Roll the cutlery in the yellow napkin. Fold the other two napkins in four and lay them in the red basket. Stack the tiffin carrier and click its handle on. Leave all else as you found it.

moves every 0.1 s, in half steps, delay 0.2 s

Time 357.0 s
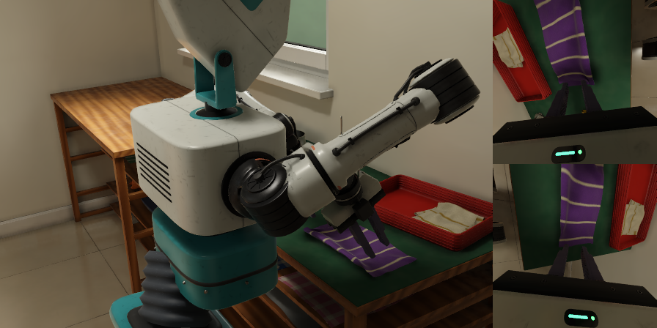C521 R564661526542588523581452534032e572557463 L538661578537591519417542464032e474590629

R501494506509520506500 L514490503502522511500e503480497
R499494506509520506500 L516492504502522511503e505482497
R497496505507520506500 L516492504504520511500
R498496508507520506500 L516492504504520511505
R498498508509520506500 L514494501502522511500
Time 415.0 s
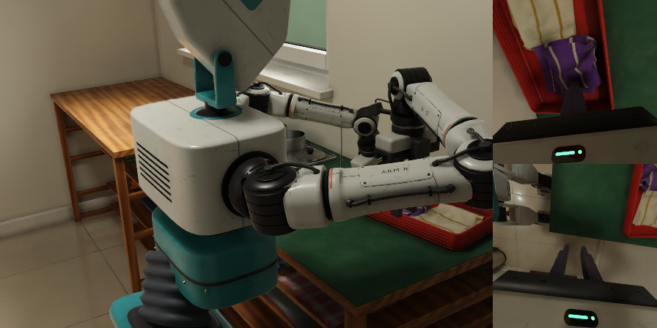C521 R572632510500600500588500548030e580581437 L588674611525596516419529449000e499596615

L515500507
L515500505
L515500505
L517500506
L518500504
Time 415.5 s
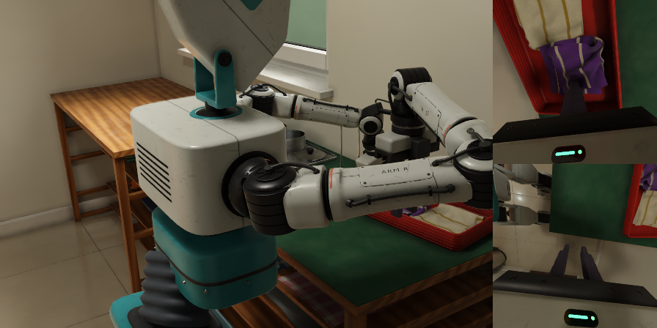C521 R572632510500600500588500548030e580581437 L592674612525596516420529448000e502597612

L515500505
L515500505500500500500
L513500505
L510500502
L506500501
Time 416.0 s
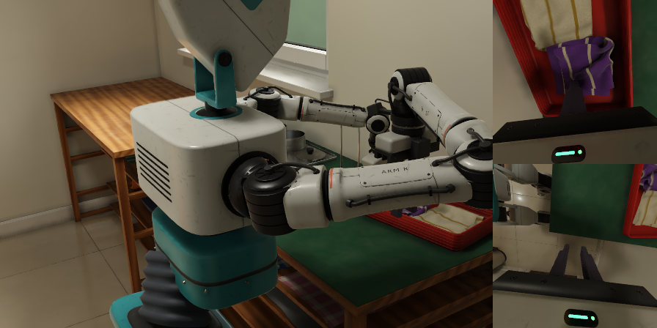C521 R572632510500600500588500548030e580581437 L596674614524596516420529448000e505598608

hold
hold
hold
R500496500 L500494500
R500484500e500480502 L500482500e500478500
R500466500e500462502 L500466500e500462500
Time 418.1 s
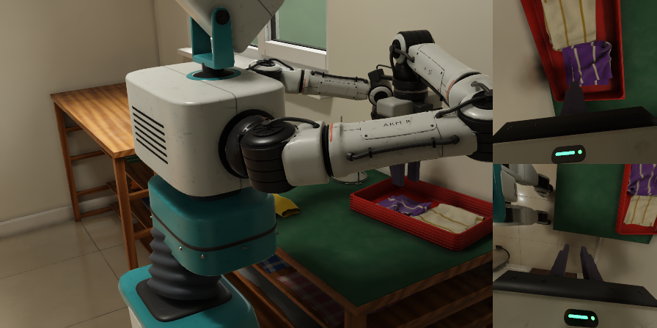C521 R572615510500600500588500548030e580563437 L596655613524596515419528448001e506580607

L443452481493500511500
L437456480493500511505
L433458479493498511500
L429462480491496512504
L426464481491494512500e464476525
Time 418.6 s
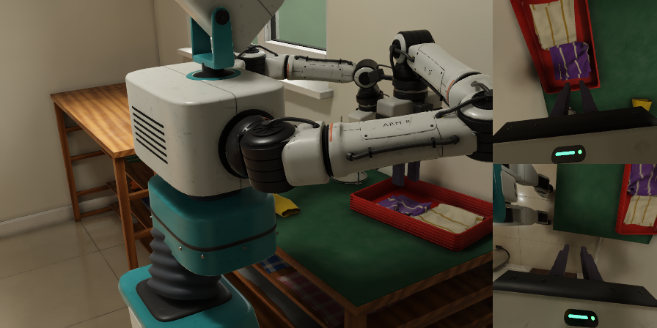C521 R572615510500600500588500548030e580563437 L581643608517598511418520447023e497573616

L428466484491492512504e462474522
L423468485491492512500
L423470489491494512503
L430476490493494511500
L441482491494494509500
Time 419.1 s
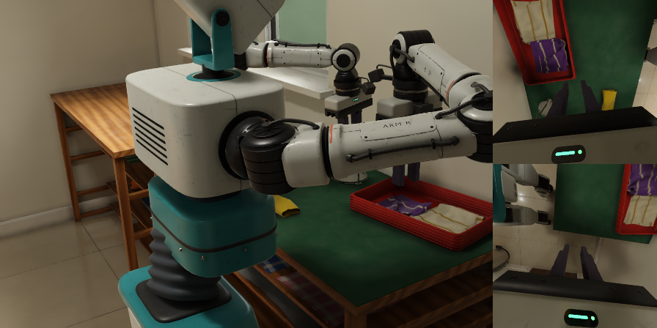C521 R572615510500600500588500548030e580564437 L561634604507600504420508441034e486567623

L454488494494496507500
L470492497497498505500
L486496499
L496500499
hold
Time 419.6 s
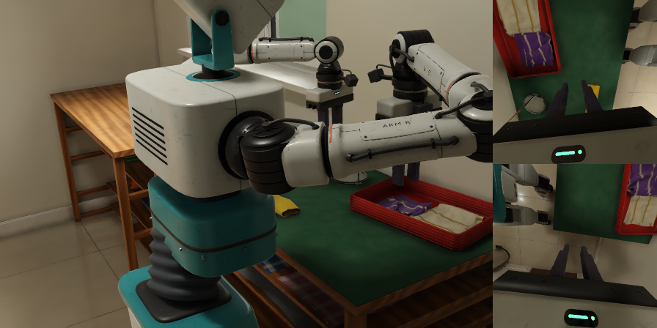C521 R572615510500600500588500548030e580564437 L548630602501600500422501438034e477565628

hold
hold
B500500497
B500500490
B499500483
B499500477
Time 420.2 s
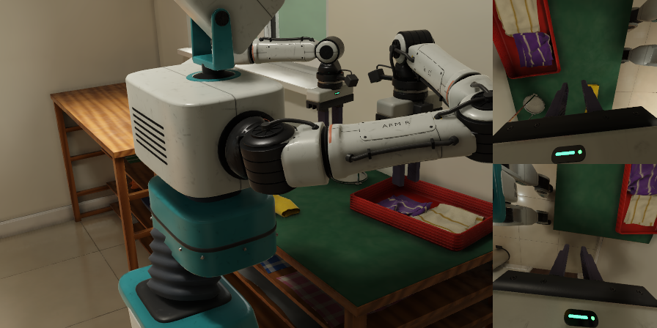C521 R572615510500600500588500548030e580564437 L549630601501600500421501438034e477565628

L500498498 B499500471
R500500498 B499500464
B499500458
L500500498 B499500452
B499500447
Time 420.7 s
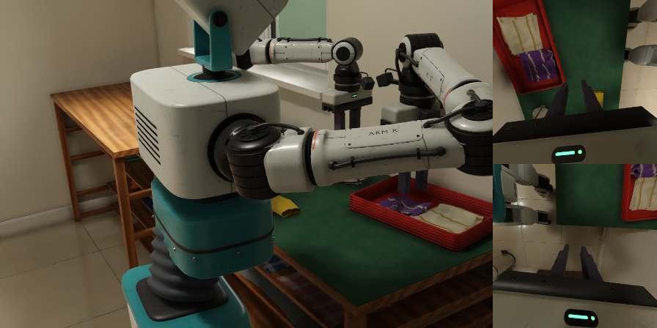C521 R573615497500600500593500538030e573564425 L559630591501600500415500448034e490565625

B498500442
B498500438
L500500498 B498500433
B498500429
B498500426
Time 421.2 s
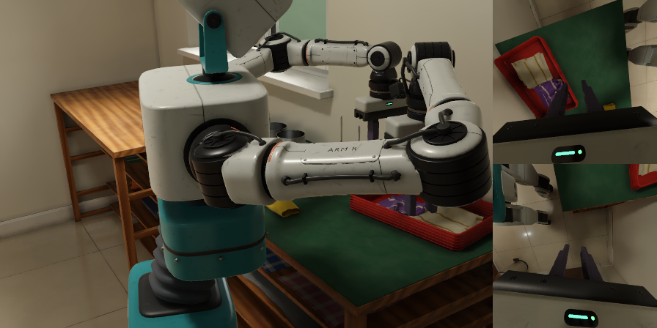C521 R569615473500600500599500516030e554564404 L576630568500600500405500467034e515565617

R498500498 B498501424
L500500500500500500500 B498501421
B498500419
R500500500500502500500 B498500418
B497500417
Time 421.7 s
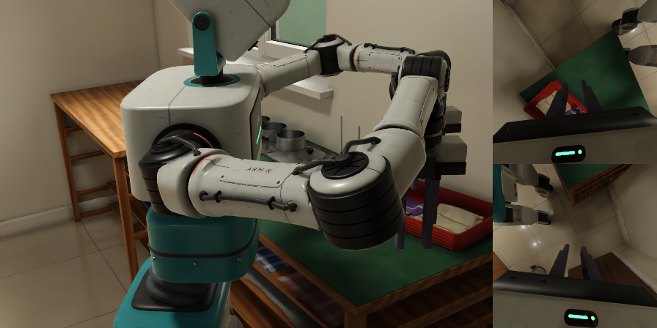C521 R556615443500600500599500487030e522564382 L591630532500600500400500496034e546565597

B497500417
B498500418
B498500419
B498500420
B498500422
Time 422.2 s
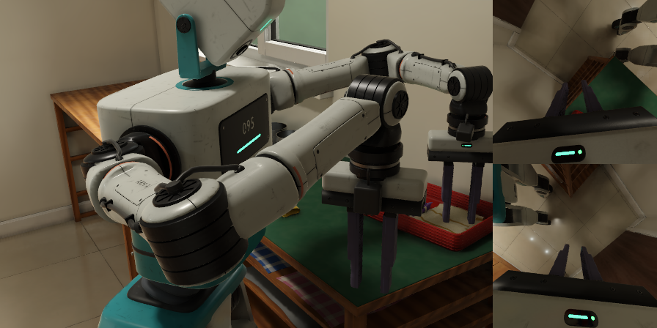C521 R533615417500600501590500456030e481564369 L594630489500600500404500528034e572565566

B498500425
B498500428
B498500432
B498500436
B498501440
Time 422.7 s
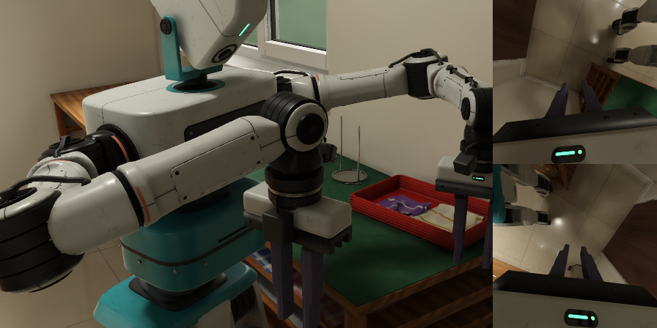C521 R505615400500600500573500432030e442564369 L585630452500600500416500555034e586565531

B498501445
B499500451
R502500500 L502498502 B499500457
B499500462
B499500468
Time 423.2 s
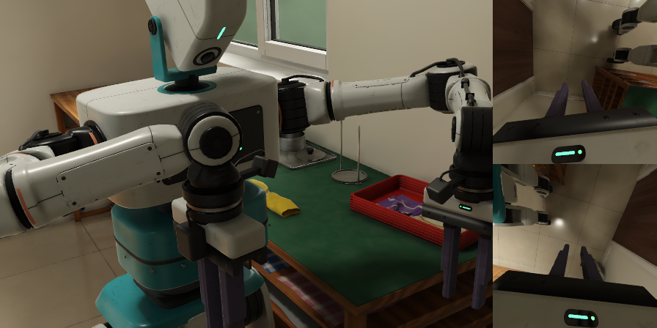C521 R483615393500600500557500418030e413564377 L572630427500600500430500571034e590565503

R500500502500498502500 B499500475
R500500500 B500500481
B500500488
R502500500 L502502500 B500500495
B497500499
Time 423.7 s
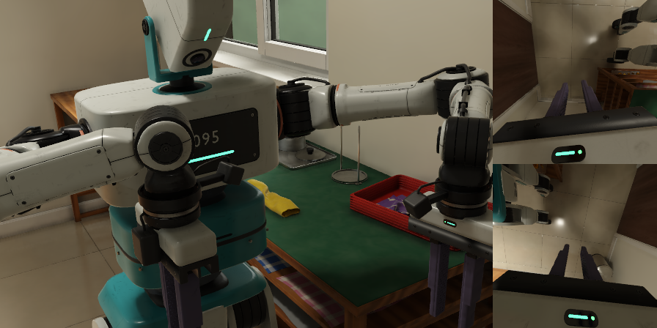C521 R472615392500600500549500413030e400564384 L564629417500600500437500578034e589565488

B491500500
B482500500
B474500500
B467500500
L500498502 B461500500
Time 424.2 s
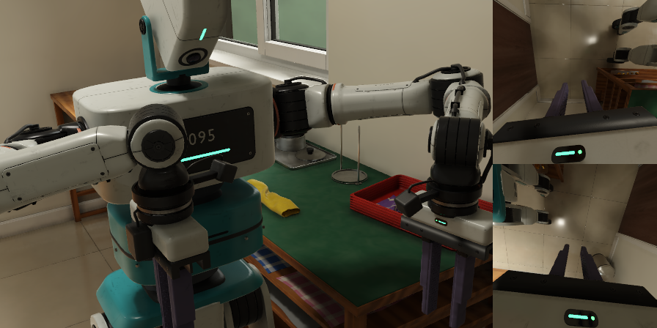C521 R469615396499600500548501412030e397564388 L561630421500600500438500578034e587565491

B455500500
B449500500
B444500501
B439500501
B436500500
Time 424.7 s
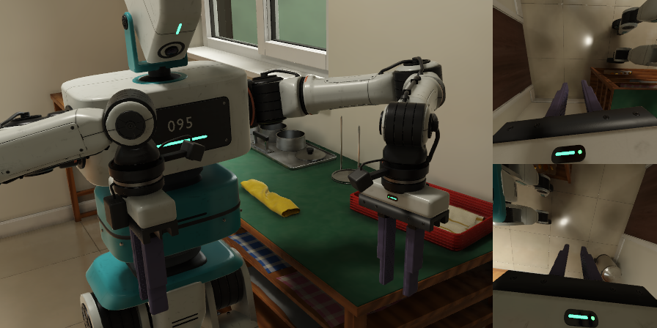C521 R458615418499600500548501413030e386564408 L549630443500600500438500578034e576565511

B434500500
B432500501
B430500501
B430500500
B431500500
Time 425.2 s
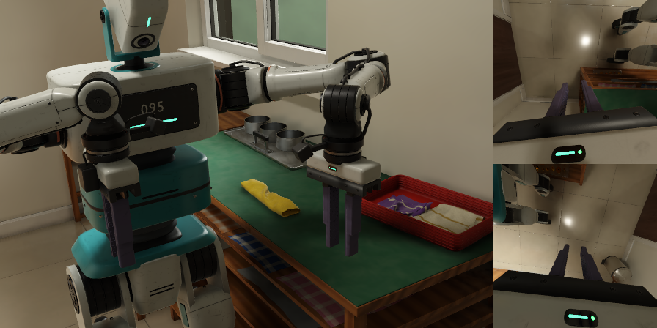C521 R440615450499600500549501413030e369564439 L532630475500600500437500578034e559565543

B433500501
B436500501
B439500500
B443500500
B448500500
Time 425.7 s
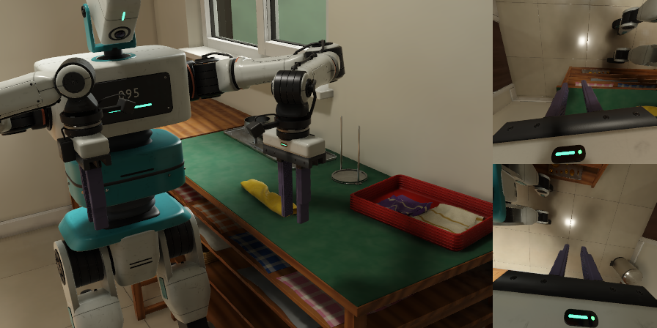C521 R423615483500600500549500413030e352564472 L514630508500600499437500578034e541565576

B453500501
B459500501
B466500500
B474500500
L500502498 B481500500
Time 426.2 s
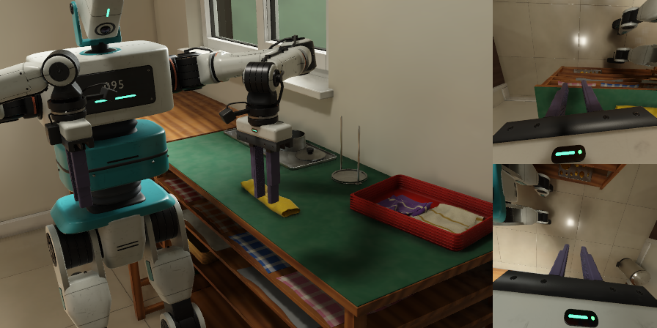C521 R410615507500600500549500413030e338564496 L502629532500600499437501578034e528565601

B488500500
B496500501
B500500508
B501500520
R502500500 L502500500500498500500 B500500533
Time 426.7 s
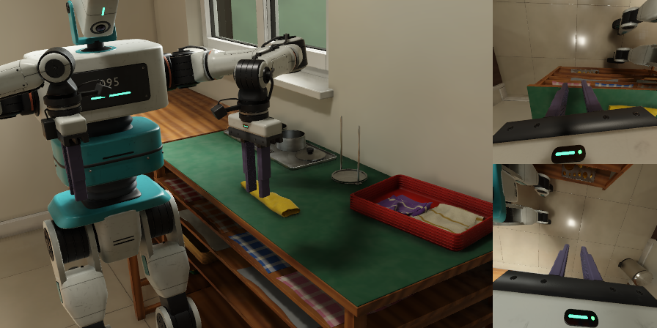C521 R407615513500600500549500413030e334564505 L498629538500600499437501578034e523565609

R503498503 B499500545
L502500502 B499500555
B500500563
B500500569
B500500573
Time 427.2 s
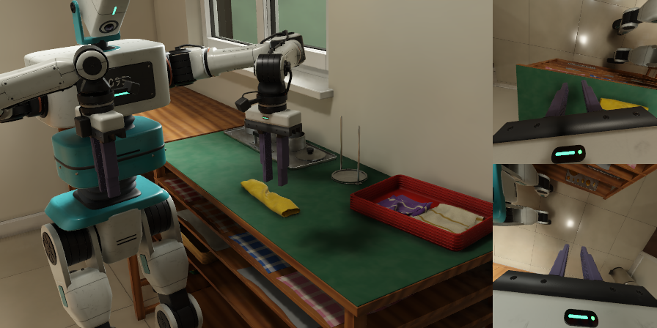C521 R424615516499600500563501422030e351564497 L510630556500600500425501566034e523565627

L500500502 B500500574
B500500572
B500500568
R500500500 B500500563
B500500555
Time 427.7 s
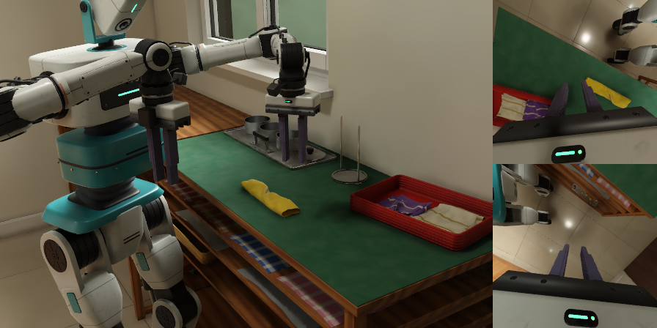C521 R452615529499600500582501442030e386564490 L523630591500600499409501543034e517565663

B500500544
B500500532
R498500498 B500500520
L500500498
R498500498 L501500496
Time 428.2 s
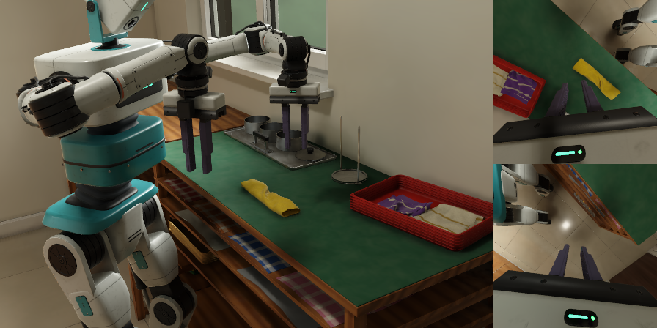C521 R467615540499600500590501457030e411564491 L526630614500600499403500526034e506565686

hold
hold
hold
L500500518500498500500
L499502539500494500500
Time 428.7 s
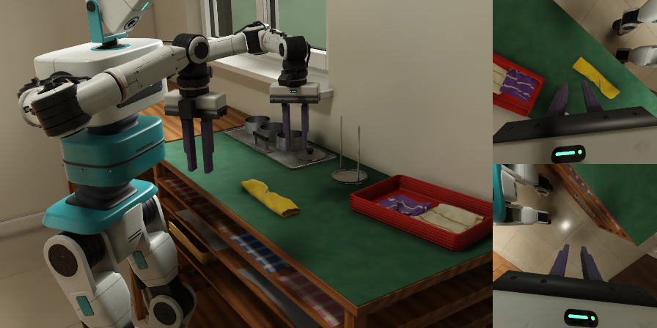C521 R467615540499600500591500458030e413564491 L527630614500600500403500526034e505565687

L501502560500490500500
L501504576500486500497
L501506586500486500500
L500508590500486502500
L500508590502484502500
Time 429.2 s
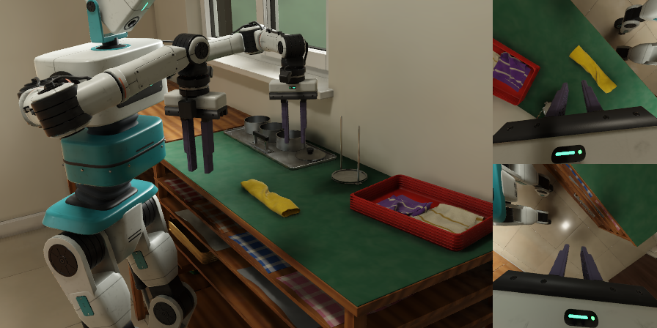C521 R467615540499600500591500458030e413564491 L527630629501600499401501517034e502567698

L500510592502484500500e459508565
L498512592502484500500e452508567
L498510590502486500496e451510561
L498512590502486500500
L498512590500484500500
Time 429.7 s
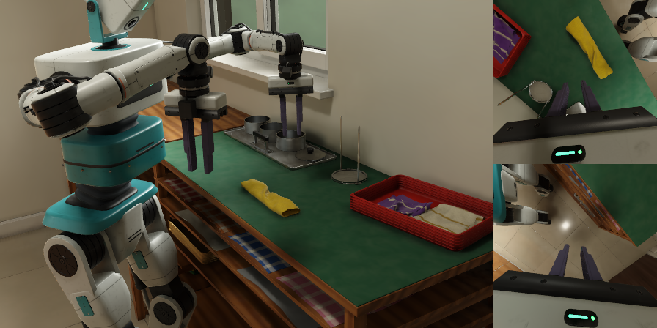C521 R467615540499600500591501458030e413564491 L527633655500600499400500502027e490570718

L498514590500484500500
L498514590502484500500
L498514590502484500500
L498514590502486500497
L498514592502486500500
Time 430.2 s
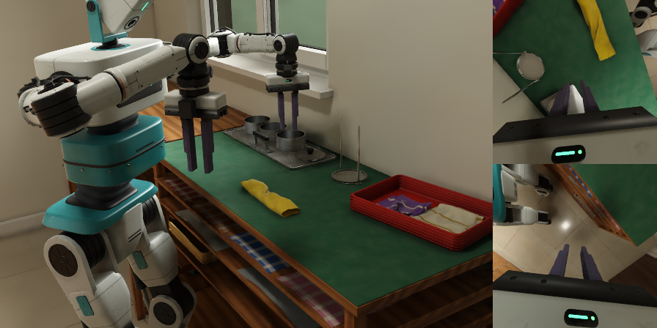C521 R467615541499600500591500458030e413564491 L526637679500600500401500487027e475574733

L497516596500484500496
L496518598500484500500
L497518596502486500500
L497518594502486500500e460514512
L497522594500484500500
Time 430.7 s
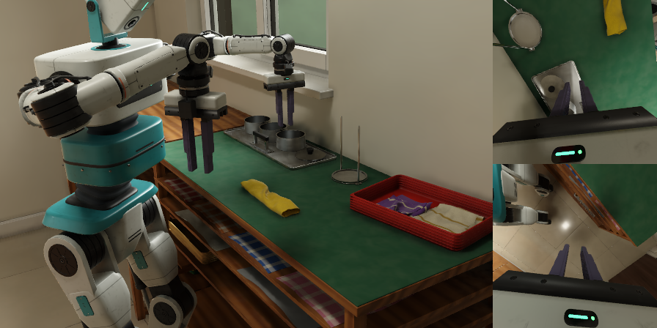C521 R467615541499600500591500458030e413564491 L525641706500600499404500473023e460577741

L494526589500484500500
L492528582502484500497
L489532575502486500500
L489536567502486498500
L488544553500488498500
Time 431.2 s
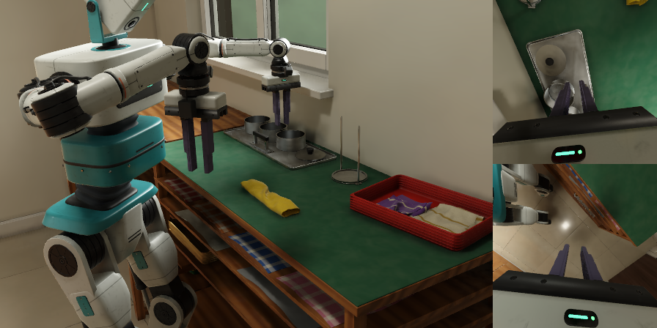C521 R467615541500600500591500458030e413564491 L524648730500600499409499459023e451580744

L489546541500492500500
L492540527e492508500
L495528515502498498500
L498514508
hold
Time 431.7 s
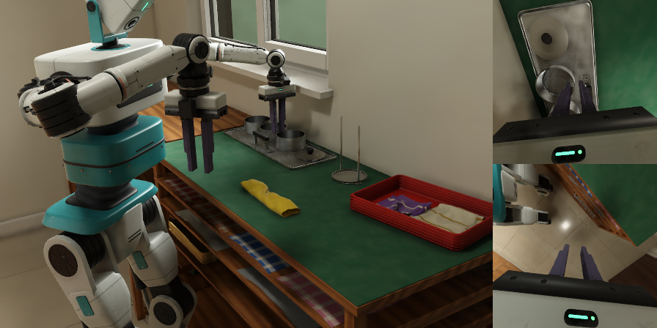C521 R467615541499600500591500458030e413564491 L521659742500600500412500453020e447580745

L500500500500500500500
hold
L500500500
L500506500
L500512500
L500518500
L500524500
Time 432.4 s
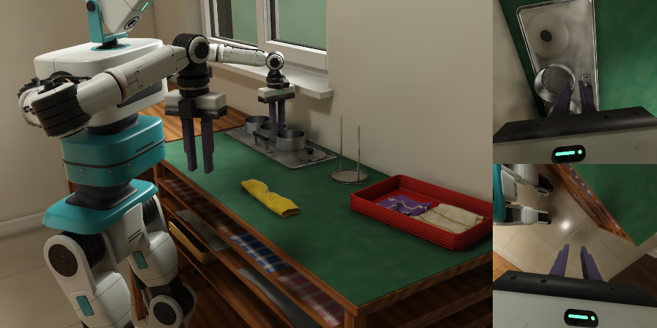C521 R467615540499600500591500458030e413564491 L520661742500600500412500452020e446581745

L502528498
L502528498
L500526500
L500522502
L500514500
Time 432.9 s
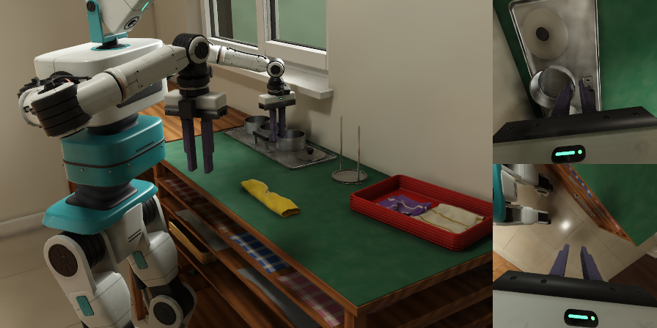C521 R467615540499600500591500458030e413564491 L521668742500600500412500452020e448580745

L500510500
hold
hold
hold
L500500498500500500480
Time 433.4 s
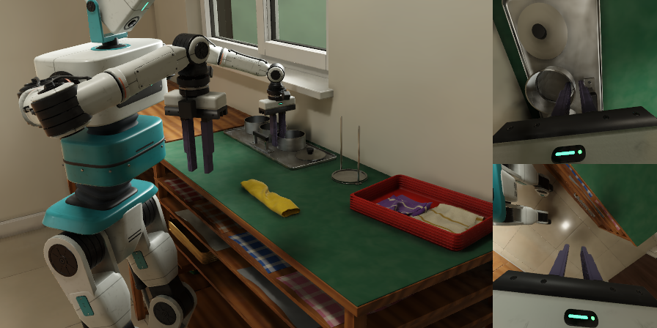C521 R467615540499600500591500458030e413564491 L521671743500600500412500452020e449580744

hold
L500500500
hold
hold
hold
hold
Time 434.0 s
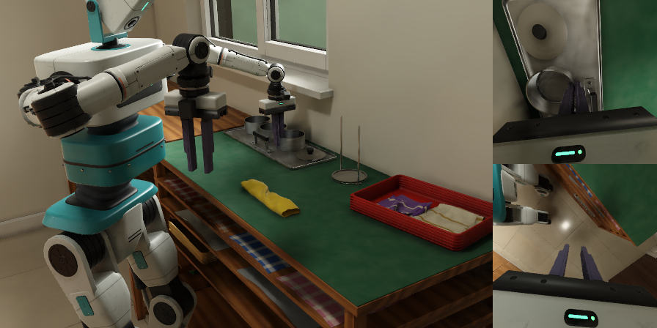C521 R467615540499600500591500458030e413564491 L521671742500600500412500452004e449580744

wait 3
L500484500
L498464498
L498446491
L499434485500502502500
L498430471e494508501
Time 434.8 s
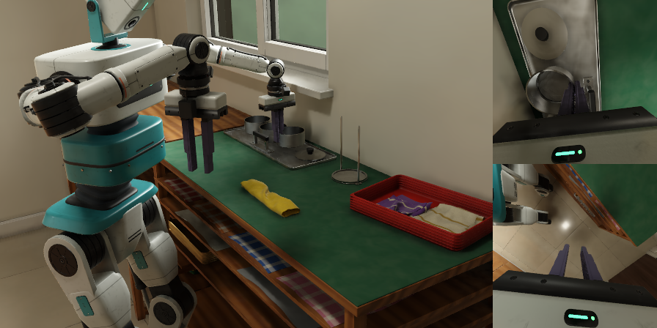C521 R467615541499600500591500458030e413564491 L521666742500600500412500452003e448580745

L499430459500502500500e496506501
L501432451500504500500e504502499
L502438445500506502500e515496497
L509440441500506500500e524494495
L512444437500506500500
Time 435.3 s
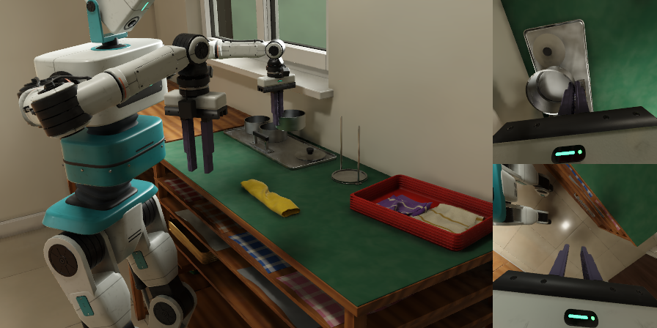C521 R467615541499600500591500458030e413564491 L520647732500600500411500455003e446581745

L516446436498506500500
L521450435498506502500
L527454436500506502500
L532454440500504500500
L536454438500504500500
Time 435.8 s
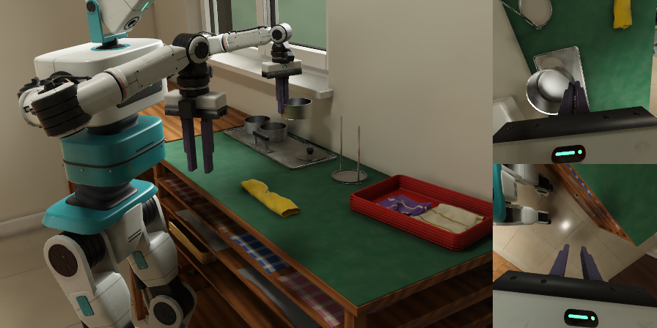C521 R467615541499600500591500458030e413564491 L525632714499600500408499460003e455579743

L539458437500506500500
L541462435500506498500
L544468434500506498500
L546476434
L547486435498504500500
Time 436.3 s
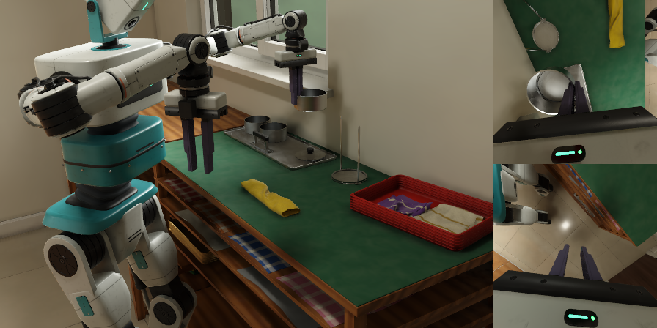C521 R467615541499600500591500458030e413564491 L535621697499600500407499464003e472574735

L549494435498506498500e552480452
L554498434500506498500e551478446
L556496435500504498500
L555498437500504498500
L547502447500504498500
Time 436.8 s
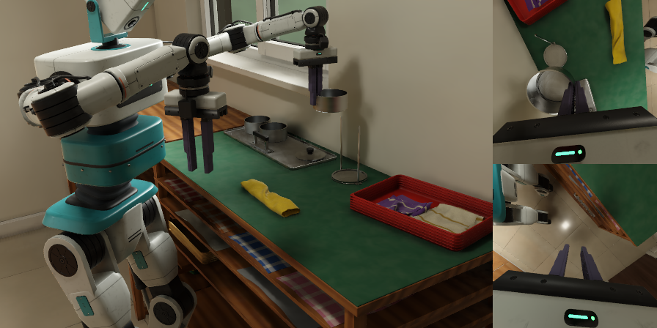C521 R467615541499600500591500458030e413564491 L549618679499600500405499469003e488569721

L536506459
L525512473
L514516483
L506512491
hold
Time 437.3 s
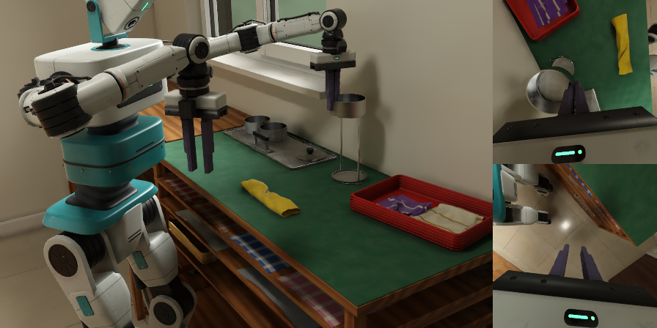C521 R467615540499600500591500458030e413564491 L559620667499600500404499471003e498567707

hold
hold
L502500500
L504504499
L505508497498502498500
L505510497
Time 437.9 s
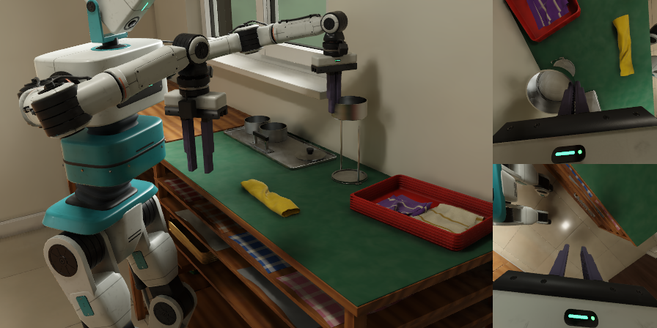C521 R467615541499600500591500458030e413564491 L560621666499600500404499471003e498568706

L502510498
L502510498
L500510500
L500510500
L500510500
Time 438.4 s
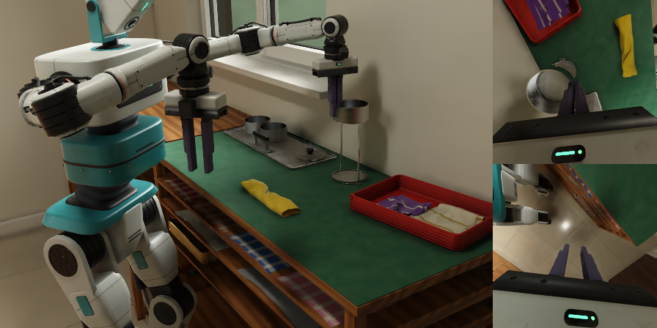C521 R467615540499600500591500458030e413564491 L561624666500600499404500472003e498569706

L500510500
L500512500
L500512500
L500510500
L500510500
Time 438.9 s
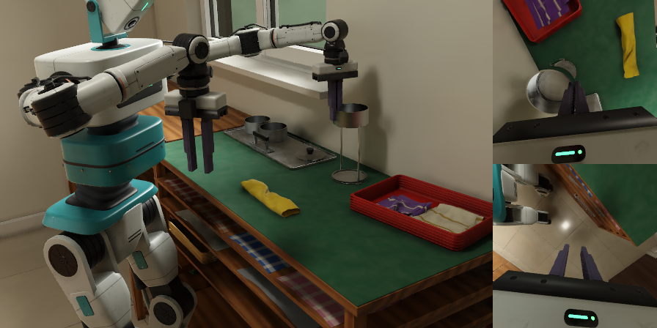C521 R467615540499600500591500458030e413564491 L561627666500600499404500472003e498570706

L500510500
L500508500
L500504500
hold
hold
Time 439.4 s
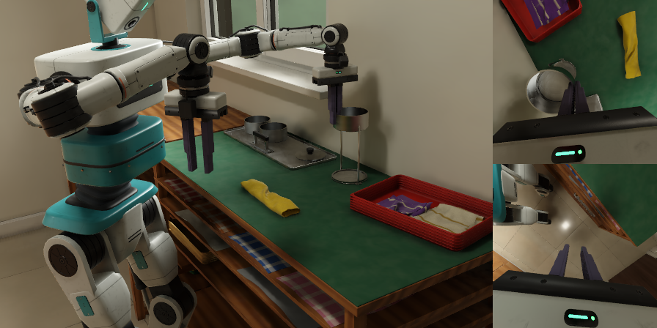C521 R467615541499600500591500458030e413564491 L561630666500600499404500472003e498571707

L500508500
L500518500502500500500
L500530500e500504500
L500538500e500506502
L498544502e499510504
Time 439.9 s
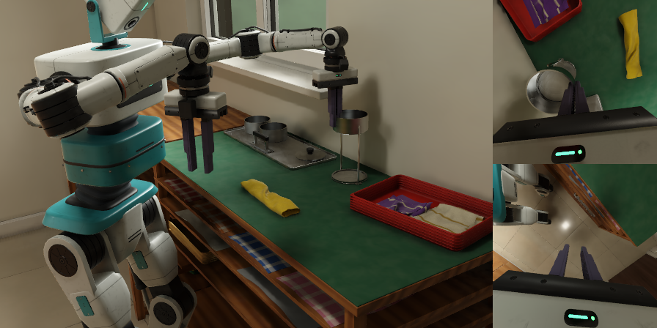C521 R467615541499600500591500458030e413564491 L561633666500600500404500472003e498572707

L500546500
L500546500
L500546500
L500544500
L500544500
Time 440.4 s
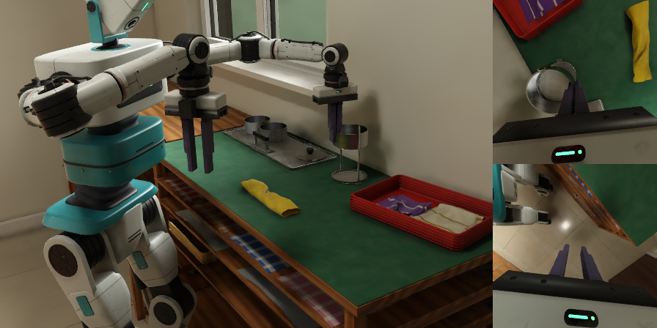C521 R467615540499600500591500458030e413564491 L561646666500600500404500472003e498575707

L500546500
L500546500
L500546500
L500544500
L500540500
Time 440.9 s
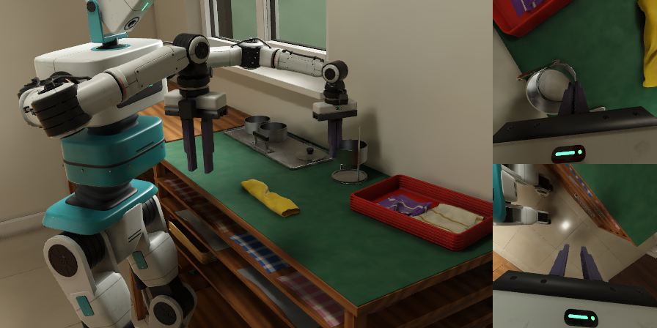C521 R467615540499600500591500458030e413564491 L561658666500600500404500471003e499580706

L500532500
L500524500
L500514500
L500506500
hold
